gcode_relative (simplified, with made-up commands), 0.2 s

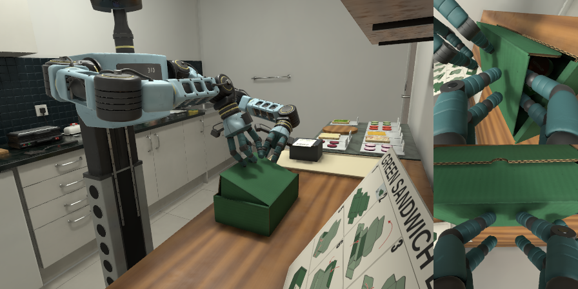R 505 10 1011, 45 -2 -89, 4 100 0, 23, tips 18 -19 131, 19 20 131, -19 21 131, -19 -20 131. L 521 94 984, -4 -89 -46, -38 44 -81, 17, tips 19 20 130, 19 -13 129, -19 -12 129, -19 20 130. Base. Camera 808 -658 1247, -51 82 -25, 85 52 -6

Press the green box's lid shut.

T1 G91 G1 X-0.7 Y0.2 Z-0.9 A0.0 B0.0 C0.0 S26.9
T2 G91 G1 X3.5 Y28.2 Z4.5 A0.0 B0.0 C0.0 S32.0
T2 M100 (thumb) 0.0 3.5 1.4
T2 M100 (index) 0.0 -1.0 0.1
T2 M100 (middle) 0.0 -0.7 0.9
T2 M100 (ring) 0.0 4.1 1.4
